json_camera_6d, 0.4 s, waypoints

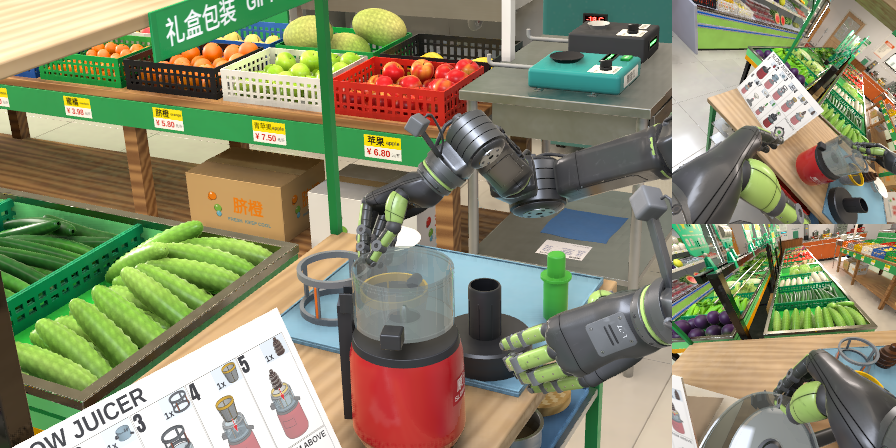R 46 45 1511, -34 92 -19, -70 -11 71, 0, tips 15 40 124, 21 50 125, 4 51 125, -12 49 122, -28 49 109. L 236 105 1126, -5 6 100, 89 -44 7, 96, tips 15 12 123, 21 -106 124, 4 -106 125, -13 -107 122, -28 -104 102. Base. Camera 905, -6 -92 -40
{"right": {"position": [0.046, 0.045, 1.511], "rotation": [-0.636, -0.368, -0.679, -0.695, -0.109, 0.710], "gripper": 0.000, "thumb": [0.015, 0.040, 0.124], "index": [0.021, 0.050, 0.125], "middle": [0.004, 0.051, 0.125], "ring": [-0.012, 0.049, 0.122], "little": [-0.028, 0.049, 0.109]}, "left": {"position": [0.236, 0.105, 1.126], "rotation": [-0.448, -0.894, 0.031, 0.893, -0.445, 0.071], "gripper": 0.096, "thumb": [0.015, 0.012, 0.123], "index": [0.021, -0.106, 0.124], "middle": [0.004, -0.106, 0.125], "ring": [-0.013, -0.107, 0.122], "little": [-0.028, -0.104, 0.102]}, "base": [0.000, 0.000, 0.000]}

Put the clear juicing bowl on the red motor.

{"right": {"position": [0.048, 0.066, 1.520], "rotation": [-0.635, -0.381, -0.671, -0.691, -0.108, 0.715], "gripper": 0.000, "thumb": [0.023, 0.081, 0.098], "index": [0.018, 0.026, 0.112], "middle": [0.005, 0.040, 0.119], "ring": [-0.011, 0.044, 0.119], "little": [-0.028, 0.049, 0.109]}, "left": {"position": [0.236, 0.105, 1.127], "rotation": [-0.450, -0.893, 0.029, 0.891, -0.447, 0.080], "gripper": 0.096, "thumb": [0.015, 0.012, 0.123], "index": [0.021, -0.106, 0.124], "middle": [0.004, -0.106, 0.125], "ring": [-0.013, -0.107, 0.122], "little": [-0.028, -0.104, 0.102]}, "base": [0.000, 0.000, 0.000]}
